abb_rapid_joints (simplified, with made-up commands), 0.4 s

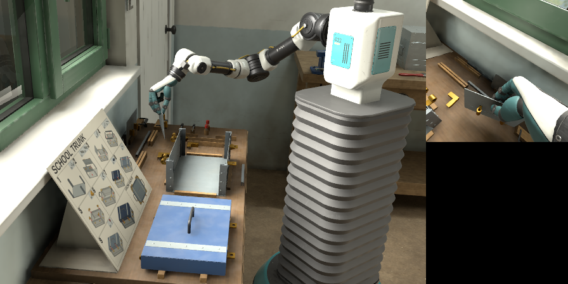R joints 9 51 98 45 -63 37, 504 -471 155, 12 26 -96, 91 -41 0, 0, tips 15 40 124, 24 52 126, 5 52 125, -9 38 59, -21 38 54. Torso joints 359. Base. Camera 1363 1081 765, -54 -75 -38, -82 57 4
MoveAbsJ [8.6,50.9,98.3,44.6,-62.6,37.4], v10, fine, tool0;
g_MoveTo 0.0;
Set_thumb [15.1,40.1,123.7];
Set_index [23.9,51.8,125.7];
Set_middle [5.5,52.2,125.1];
Set_ring [-9.5,38.2,59.0];
Set_little [-20.6,38.0,54.3];
Set_torso [359.4];
Set_base [0.0,0.0,0.0];

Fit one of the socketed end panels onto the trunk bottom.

MoveAbsJ [8.2,55.9,104.9,58.4,-66.0,22.7], v150, fine, tool0;
Set_thumb [17.9,56.7,117.0];
Set_index [21.6,43.1,122.3];
Set_middle [5.6,45.0,121.6];
Set_ring [-9.8,38.5,58.8];
Set_little [-20.1,38.1,54.6];
